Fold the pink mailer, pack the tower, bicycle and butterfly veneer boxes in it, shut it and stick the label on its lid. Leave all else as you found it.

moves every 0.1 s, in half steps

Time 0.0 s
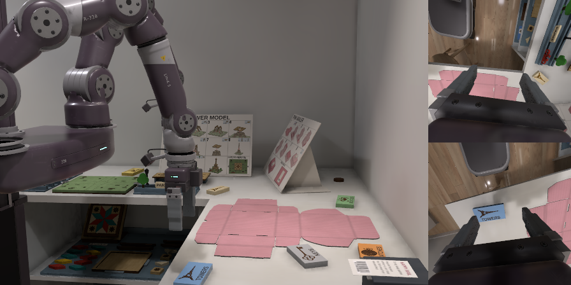C508 R481583505500600500524500597094e454462491 L466560628499600500523500597094e445446593

R498498499 L499498498
B500502500
B500509501
B501518502
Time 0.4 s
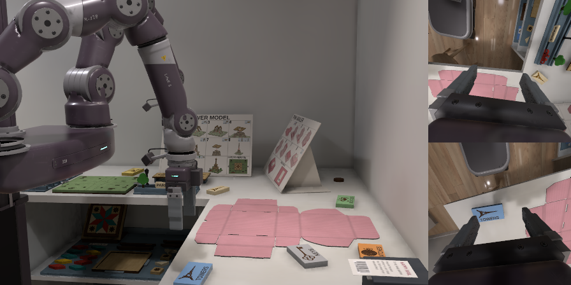C508 R481583507500600500524500597094e454462493 L466559630499600500523500597094e445446595

B501527503
B501535504
R499500502 B501542505
B501548506
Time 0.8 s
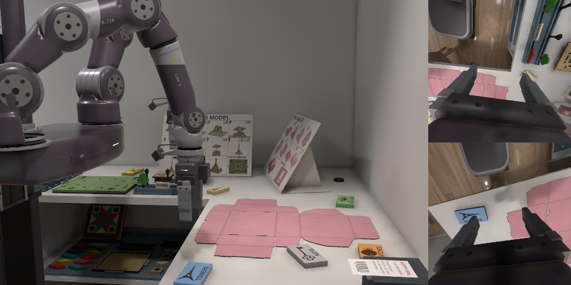C508 R486583525500600500523500597094e458463508 L469560647499600500522500598094e448446610

B501554507
B501558507
B502561507
B502563507
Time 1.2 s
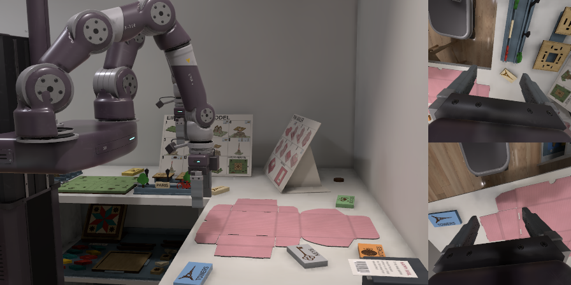C508 R492583552500600500520500598094e465463533 L472560674499600500519501598094e452446635

B501564507
B501563507
B502560507
B502557507
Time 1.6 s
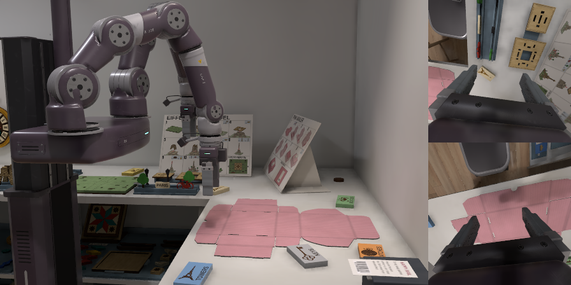C508 R497583577500600500519500598094e471463561 L475560699499600499518501598094e456446663

B501553507
B501548506
B501541505
L497496497 B501533504
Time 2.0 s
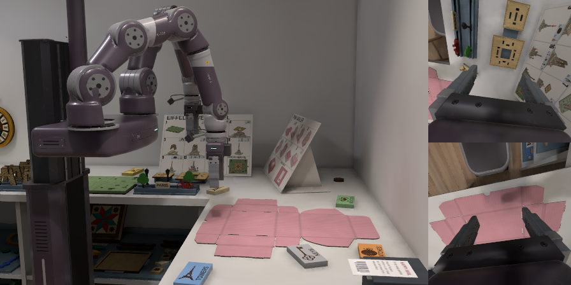C508 R502583602500600500517500599094e476462583 L477560723499600499516501599094e459446684

B501525503
B500517502
B500508501
hold
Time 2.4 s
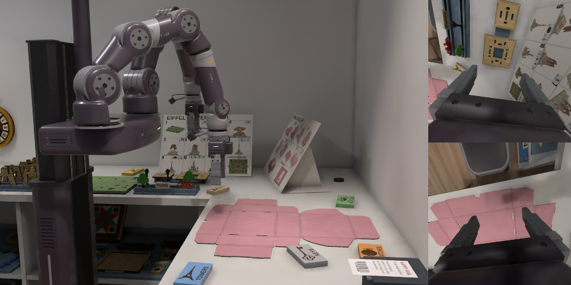C508 R503583608500600500516500599094e477462592 L478560729499600499515501599094e460445692

hold
hold
hold
hold
